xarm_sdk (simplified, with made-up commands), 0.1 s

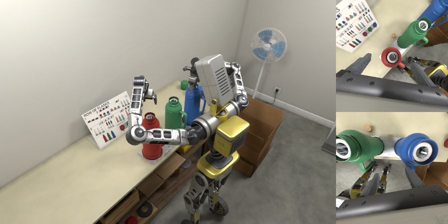R 406 -171 1187, 3 2 -100, 40 -92 -1, 70. L 405 245 1279, 27 -32 -91, -77 -64 0, 110. Base. Camera -510 849 2106, 58 -50 -64, -65 -76 0
right.set_servo_cartesian([405.9, -171.2, 1187.4, -179.7, -1.9, 23.7])
right.set_gripper_position(544)
left.set_servo_cartesian([404.8, 244.9, 1278.9, 179.9, -25.0, -50.0])
left.set_gripper_position(850)
base.move(0.0, 0.0, 0.0)

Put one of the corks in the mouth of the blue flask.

right.set_servo_cartesian([400.0, -222.8, 1178.4, -180.0, -2.6, 27.3])
left.set_servo_cartesian([404.9, 244.8, 1278.9, 179.9, -24.9, -50.0])
